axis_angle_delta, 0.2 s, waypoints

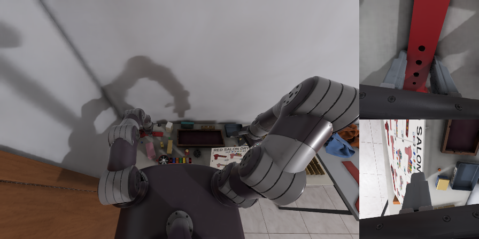R 280 -347 1091, 0 0 -100, 97 26 0, 0. L 507 245 774, 0 0 -100, -100 7 0, 40. Base. Head 0 56. Camera 14 -1 1731, 56 0 -83, 0 -100 0

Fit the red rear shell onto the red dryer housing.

right position: 0.0 -0.1 0.0; rotation: -0.38 -0.87 -0.32 0.9; gripper: 0.0
left position: 0.0 0.0 0.1; rotation: 0.95 -0.29 0.09 0.3; gripper: 2.7
base: 0.0 0.1 0.0
head: -0.2 -0.1
